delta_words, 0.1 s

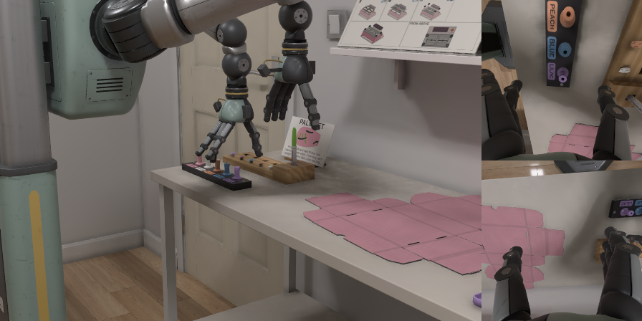R 122 240 1432, 0 100 0, -57 0 82, 126, tips 0 -75 145, 23 74 147, 0 74 147, -23 74 147. L -13 360 1601, -1 100 -2, 84 2 55, 126, tips 0 71 147, 23 -101 130, 0 -72 147, -23 -100 132. Base. Camera 448, 0 23 97, 100 1 0

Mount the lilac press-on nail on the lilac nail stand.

R right 0t500500500i500500500m500500500r500500500 L right 0 open 1t500505498i500499499m500498499r500497497 B500500500
